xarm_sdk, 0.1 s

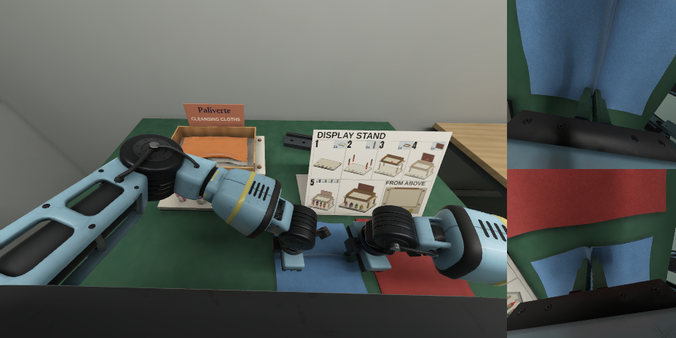R 314 -285 820, 0 0 -100, -100 -2 0, 6. L 313 -89 819, 1 1 -100, -100 -1 -1, 6. Base. Camera 162 2 1371, 67 1 -74, 2 -100 0
right.set_servo_cartesian([314.3, -284.5, 819.9, -179.9, -0.1, -89.1])
right.set_gripper_position(45)
left.set_servo_cartesian([312.7, -88.5, 819.1, -179.7, 0.4, -89.5])
left.set_gripper_position(47)
base.move(0.0, 0.0, 0.0)

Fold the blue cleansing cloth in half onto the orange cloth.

right.set_servo_cartesian([314.4, -284.3, 846.6, -179.9, -0.1, -89.1])
right.set_gripper_position(53)
left.set_servo_cartesian([312.8, -88.8, 846.0, -179.7, 0.5, -89.5])
left.set_gripper_position(56)
